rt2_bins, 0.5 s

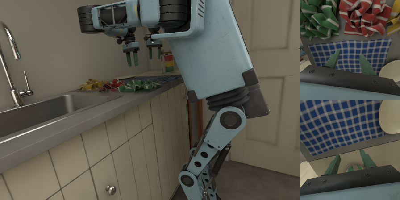R 417 -302 1055, 9 0 -100, 99 -6 9, 61. L 423 -26 1034, 0 0 -100, 94 -33 0, 60. Base. Camera -163 771 1064, 51 -82 -26, -86 -50 -12

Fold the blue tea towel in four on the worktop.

0 129 132 73 128 141 134 114 126 129 85 128 128 173 116 128 128 128
